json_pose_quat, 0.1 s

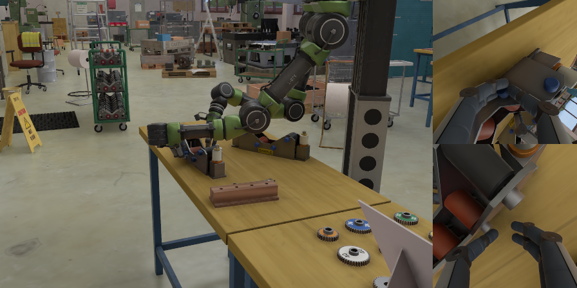R 509 75 42, 16 5 -99, -8 -99 -6, 21, tips 0 -20 145, 12 19 146, -12 19 147. L 600 154 44, -24 -60 -76, 9 -80 60, 5, tips 0 12 144, 12 -3 144, -12 -18 147. Base. Camera 234 1744 595, 14 -94 -30, -99 -15 0
{"right": {"position": [0.509, 0.075, 0.042], "rotation": [0.028, -0.996, 0.042, -0.080], "gripper": 0.021, "thumb": [0.000, -0.020, 0.145], "index": [0.012, 0.019, 0.146], "middle": [-0.012, 0.019, 0.147]}, "left": {"position": [0.600, 0.154, 0.044], "rotation": [0.320, 0.939, 0.002, -0.127], "gripper": 0.005, "thumb": [0.000, 0.012, 0.144], "index": [0.012, -0.003, 0.144], "middle": [-0.012, -0.018, 0.147]}, "base": [0.000, 0.000, 0.000]}

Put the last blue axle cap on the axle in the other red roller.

{"right": {"position": [0.511, 0.076, 0.042], "rotation": [0.028, -0.995, 0.044, -0.081], "gripper": 0.026, "thumb": [0.000, -0.024, 0.147]}, "left": {"position": [0.598, 0.154, 0.043], "rotation": [0.320, 0.939, 0.001, -0.129], "gripper": 0.014, "thumb": [0.000, 0.018, 0.144], "index": [0.012, -0.008, 0.144], "middle": [-0.012, -0.021, 0.146]}}
